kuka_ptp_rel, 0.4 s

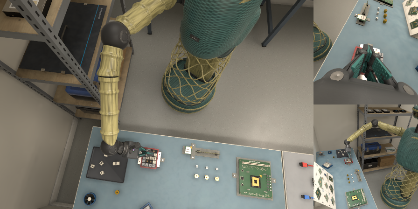R joints 106 -2 31 61 20 -65 63, 831 182 71, -40 65 -65, 85 52 0, 0. Torso joints 635. Base. Camera 874 268 1109, -26 -21 -94, -62 78 0

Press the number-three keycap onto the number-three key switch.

PTP_REL {A1 -1.08, A2 -0.30, A3 -0.15, A4 -0.78, A5 -0.05, A6 0.13, A7 -0.30}
GRIP(0.1)
